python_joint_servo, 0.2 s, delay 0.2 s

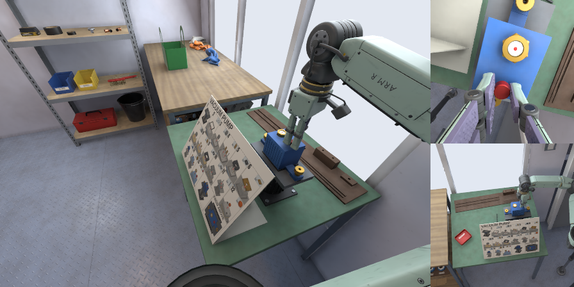R joints 85 113 -73 101 -64 102 165, 622 -226 258, 0 0 -100, 60 -80 0, 18. Torso joints 610. Base. Head 0 42. Camera 240 0 586, 74 0 -67, 0 -100 0
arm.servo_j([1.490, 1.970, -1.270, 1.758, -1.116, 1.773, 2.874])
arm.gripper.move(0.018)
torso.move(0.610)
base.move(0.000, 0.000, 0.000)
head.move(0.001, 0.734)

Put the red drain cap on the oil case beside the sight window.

arm.servo_j([1.494, 1.982, -1.277, 1.758, -1.109, 1.759, 2.995])
arm.gripper.move(0.033)
